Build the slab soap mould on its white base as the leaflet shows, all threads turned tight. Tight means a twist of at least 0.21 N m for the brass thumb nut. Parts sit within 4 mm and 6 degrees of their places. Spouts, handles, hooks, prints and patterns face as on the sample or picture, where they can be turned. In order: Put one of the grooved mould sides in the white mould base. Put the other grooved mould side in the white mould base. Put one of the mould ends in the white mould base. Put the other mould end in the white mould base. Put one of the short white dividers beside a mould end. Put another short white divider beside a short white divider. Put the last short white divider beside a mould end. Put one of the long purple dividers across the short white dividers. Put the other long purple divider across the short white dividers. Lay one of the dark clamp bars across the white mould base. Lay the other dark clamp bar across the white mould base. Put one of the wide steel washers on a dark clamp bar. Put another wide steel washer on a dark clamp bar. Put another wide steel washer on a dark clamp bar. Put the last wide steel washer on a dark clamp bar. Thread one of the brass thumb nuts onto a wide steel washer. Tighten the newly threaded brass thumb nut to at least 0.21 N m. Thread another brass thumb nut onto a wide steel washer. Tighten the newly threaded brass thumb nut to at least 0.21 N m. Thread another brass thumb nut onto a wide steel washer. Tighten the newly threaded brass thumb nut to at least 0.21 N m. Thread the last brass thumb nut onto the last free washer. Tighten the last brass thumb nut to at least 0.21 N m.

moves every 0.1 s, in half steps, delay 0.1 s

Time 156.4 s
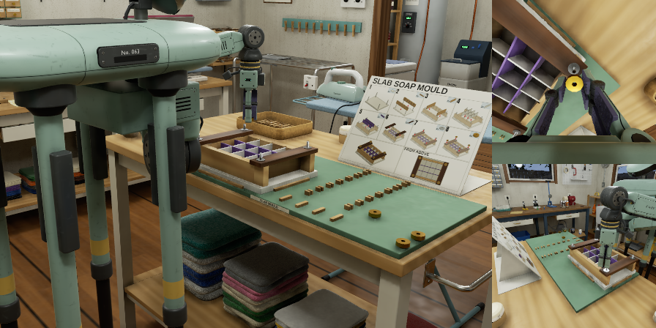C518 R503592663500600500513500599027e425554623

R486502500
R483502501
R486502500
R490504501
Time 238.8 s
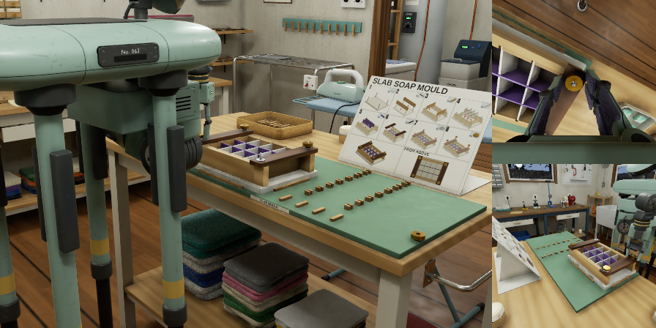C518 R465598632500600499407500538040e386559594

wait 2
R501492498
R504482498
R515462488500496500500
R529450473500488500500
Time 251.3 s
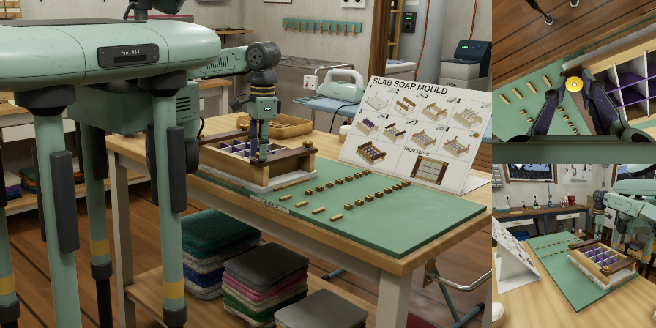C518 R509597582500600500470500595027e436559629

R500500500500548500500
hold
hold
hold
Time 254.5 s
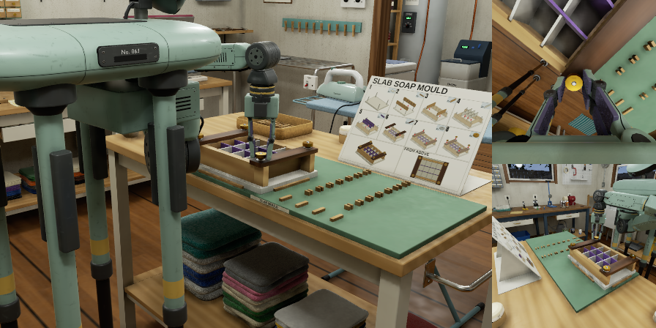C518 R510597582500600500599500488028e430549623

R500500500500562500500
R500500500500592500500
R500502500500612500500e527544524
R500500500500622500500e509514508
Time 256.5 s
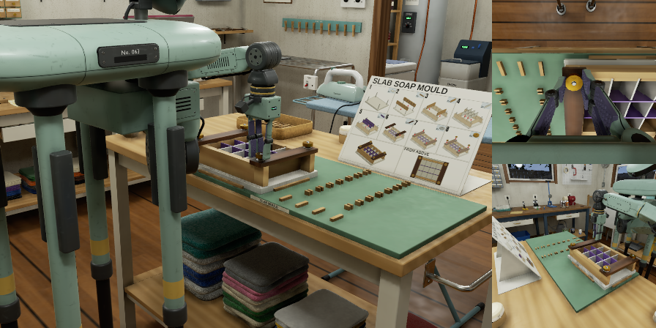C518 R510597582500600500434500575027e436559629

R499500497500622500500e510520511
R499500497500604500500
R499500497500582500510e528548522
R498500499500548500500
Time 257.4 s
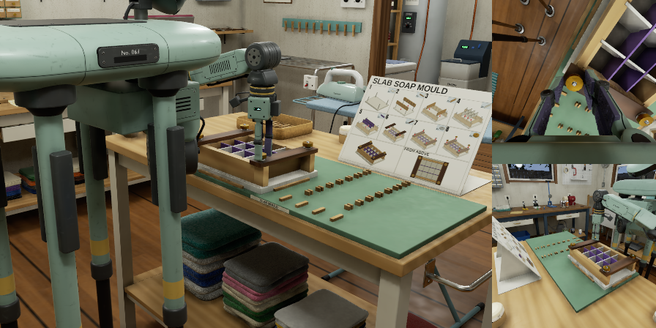C518 R510598582500600500530500595037e441567632

R500500500500440500500
R500500500500406500500e457436471
R501500498498388499500
R500500500498380499500
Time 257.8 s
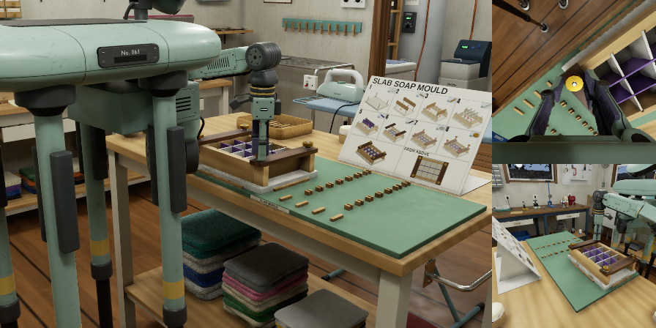C518 R510598582500600500484500599037e436560629

R500500500500378500500e470450469
R500500500500378500500e488476485
R502500501500376500500e498496499
R501500503500378500500e500506504
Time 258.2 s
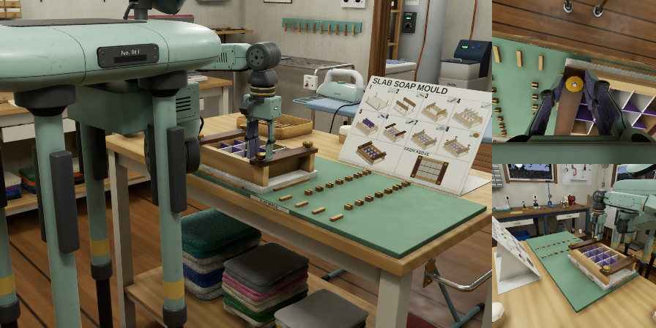C518 R510598582500600500415500552037e430549623

R500500500500376500500e501506503
R500500500500378500500e499502502
R500500500500378500500e498498499
R499500502500378500500e501504503
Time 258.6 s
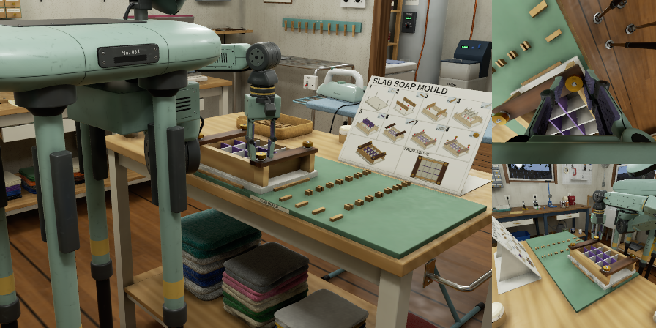C518 R510598582500600500402500478037e430550623

R500500500500378500500e501506503
R500500500500376500500e500500500
R500500500500376500500e496494495
R500500500500376500500e499502502
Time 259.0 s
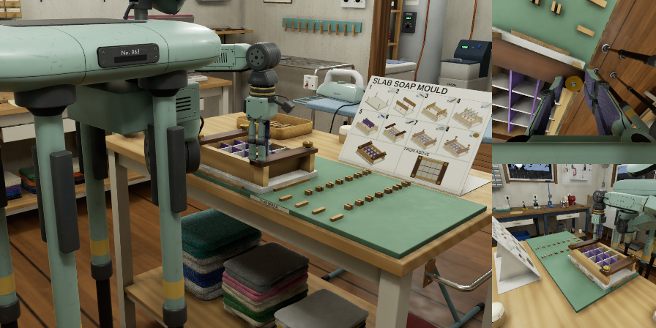C518 R510598582500600500463500407037e430550623

R500500500500378500500e501504503
R500500500500378500500e498498499
R498500499500376500500e496494495
R498500499500378500500e500500500
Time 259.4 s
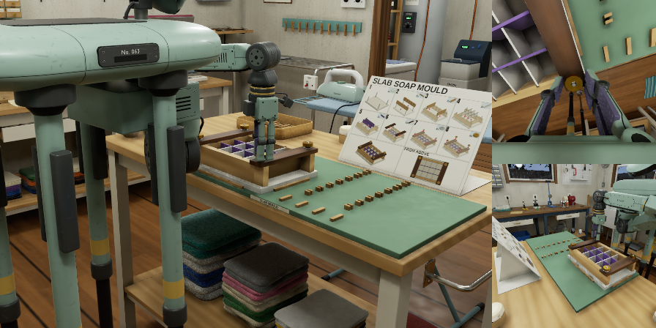C518 R510598582500600500547500412037e430549623

R500500500500380500500e503504502
R500500500500392500500e504508505
R500500500500416500463e501498498
R500500500500452500500
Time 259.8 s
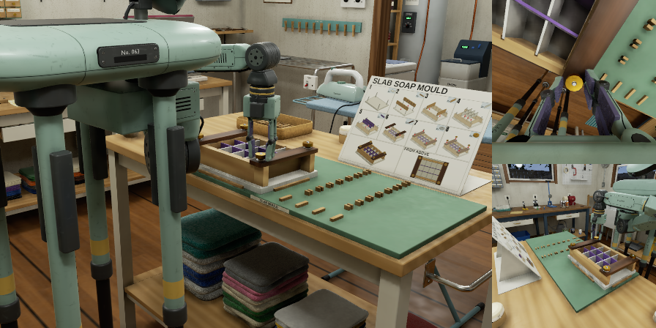C518 R510598582500600500596500471037e430550623

R500500500500488500500
R500500500500530500500
R500500500500562500500
R500500500500592500500e538564538
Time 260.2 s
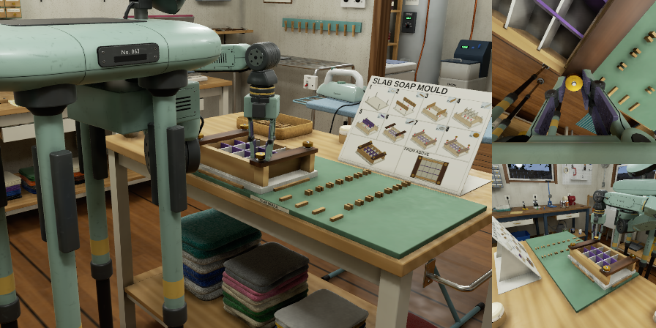C518 R510598582500600500596500471027e430550624

R500500500500612500500e531552529
R500500500500620500500e516524512
R500500500500622500500e501498498
R500500500500622500500e498494496
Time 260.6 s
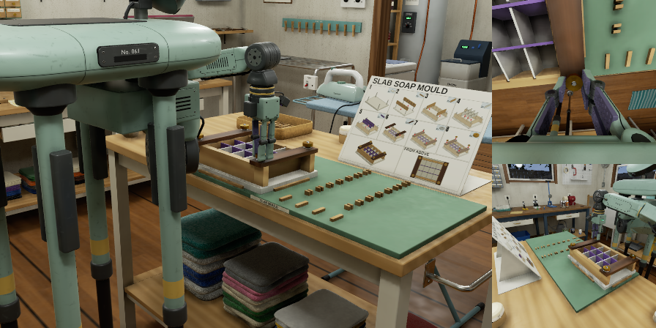C518 R510598582500600500548500412027e435559629

R502500501500624500500e499496497
R502500501500624500500e502502501
R502500501500624500500e505504503
R501500498500626500500e507506504
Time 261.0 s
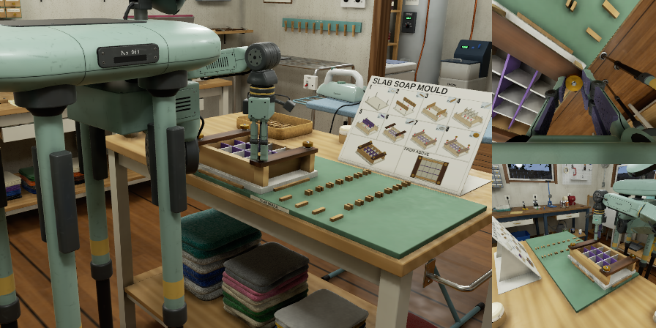C518 R510598582500600500464500407027e435559629

R501500498500624500500e501496498
R501500498500624500500e499494497
R501500498500622500500e500498500
R501500498500624500500e502500501
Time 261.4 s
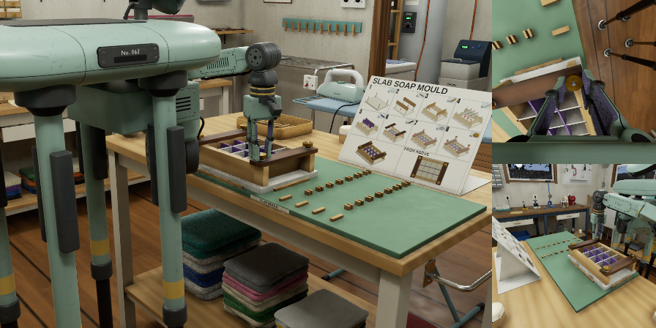C518 R510598582500600500406500467027e435559629

R501500498500626500500e499500502
R501500498500626500500e499500502
R499500497500626500500e500500500
R499500497500624500500e502502501
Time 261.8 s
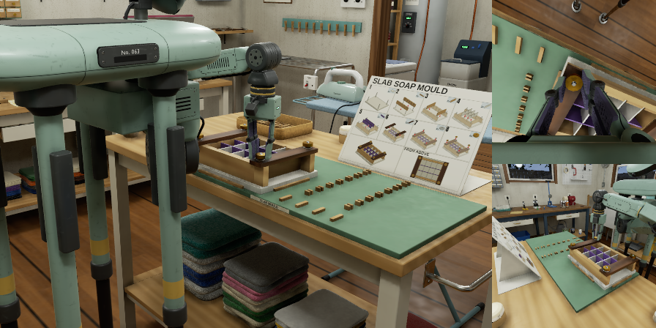C518 R510598582500600500415500552027e436559629

R499500497500622500500e497494498
R499500497500626500500e502506504
R499500497500622500500e504510505
R499500497500604500500e513526513
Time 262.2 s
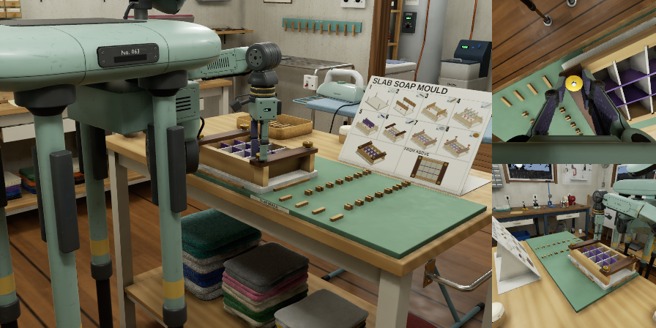C518 R510598582500600500484500599027e436560629

R498500499500584500510
R498500499500548500500
R498498499500518500500
hold
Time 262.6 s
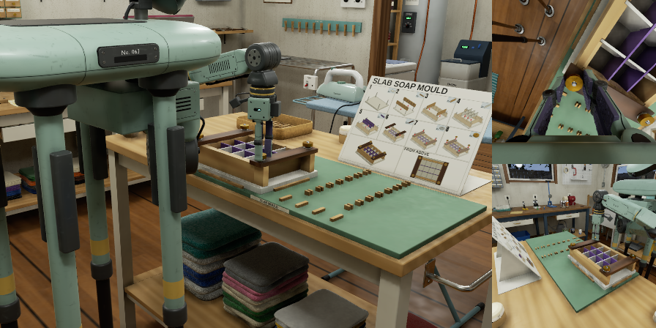C518 R510598582500600500532500595036e440565632

R500500500
hold
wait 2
R500500500500474500500
R500500500500442500500e473460483
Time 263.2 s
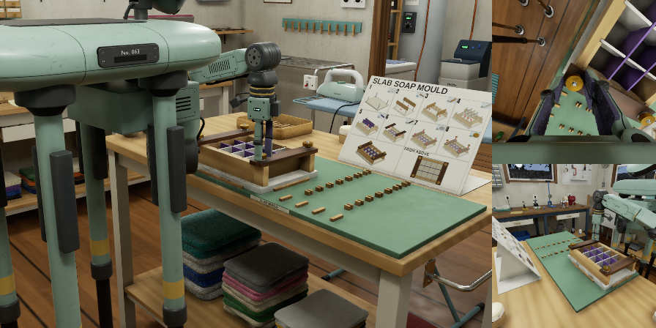C518 R510598582500600500532500595037e440566632

R500500500500412500500
R500500500498396499500e455432463
R500500500498386499500
R500500500500384500500e475460475
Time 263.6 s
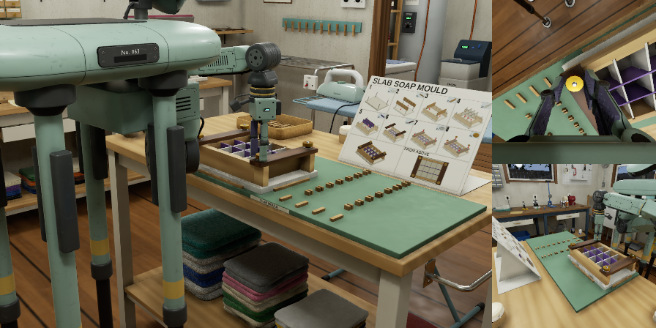C518 R510598582500600500468500595037e433555627

R500498500500386500500e495488492
R502500501500386500500e499502502
R502500501500384500500e499502502
R500500500500382500500e500500500
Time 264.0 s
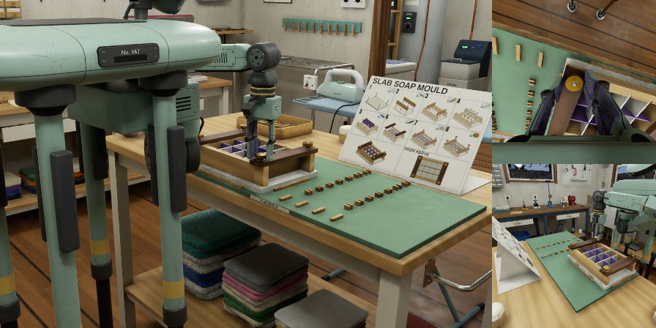C518 R510598582500600500410500543037e430550623

R500500500500382500500e499502502
R500500500500382500500e497496498
R500500500500382500500e498500499
R499500502500382500500e499504502
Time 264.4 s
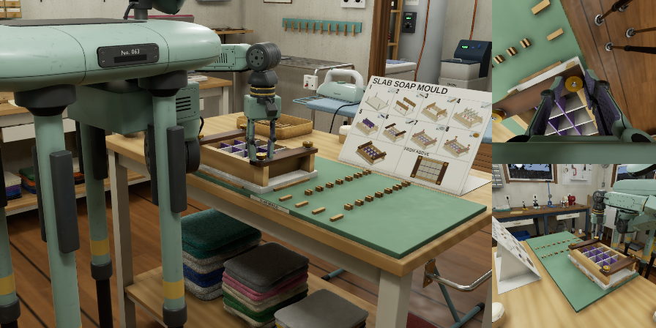C518 R510598582500600500404500473037e430549623

R500500500500384500500e499504502
R500500500500382500500e500500500
R500500500500384500500e500502500
R499500502500384500500e498498499
